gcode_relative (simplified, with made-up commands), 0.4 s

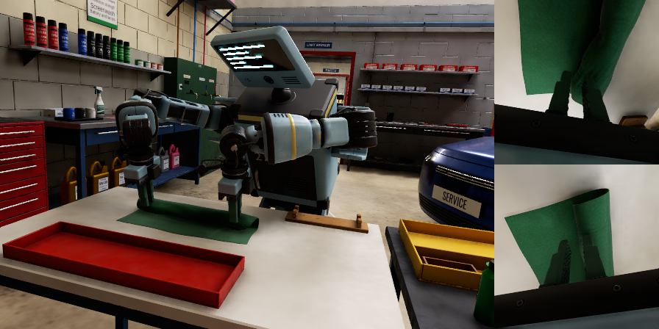R 558 -240 48, -22 -3 -98, -97 -13 22, 18. L 529 35 49, -22 -4 -97, -97 -12 23, 17. Base. Camera 1301 417 354, -89 -41 -19, -43 90 6

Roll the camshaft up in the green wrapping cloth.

T1 G91 G1 X-36.2 Y-5.1 Z10.4
T2 G91 G1 X-37.1 Y-4.6 Z9.3 A0.2 B-0.1 C0.0 S19.8
